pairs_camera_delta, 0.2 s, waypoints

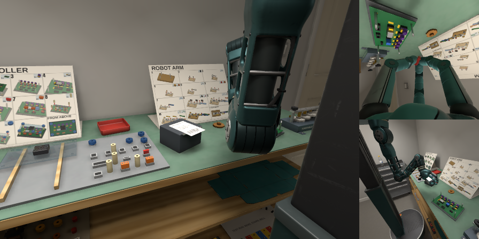R 235 -60 748, 9 37 92, -64 -69 34, 1, tips 0 -13 152, 6 4 150, -6 3 149. Base. Camera 365, 3 -93 -36

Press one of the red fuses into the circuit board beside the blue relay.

position x=+36 y=-12 z=+18 rotation rx=+7.8 ry=+11.6 rz=+16.3 grip=+13 thumb thumb_x=+0 thumb_y=+24 thumb_z=-14 index index_x=-21 index_y=-13 index_z=-16 middle middle_x=+22 middle_y=-13 middle_z=-18 | base forward=+0 left=+0 turn_left=+0.0
